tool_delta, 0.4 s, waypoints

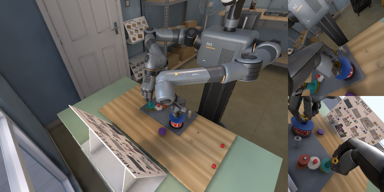R 0 556 651, 0 100 1, -37 1 -93, 18, tips 17 29 123, 25 65 125, 6 63 125, -13 42 56. L 137 552 513, -1 100 0, -64 0 -77, 18, tips 17 -30 123, 25 -65 125, 6 -64 124, -14 -43 56. Base. Camera 662, -4 64 77, 100 6 0

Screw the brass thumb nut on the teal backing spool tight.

R501501500500500594485t502512497i499492498m500492497r500500500 L500500500500501535502t500502500i500498500m500498500r500501501 B500500500
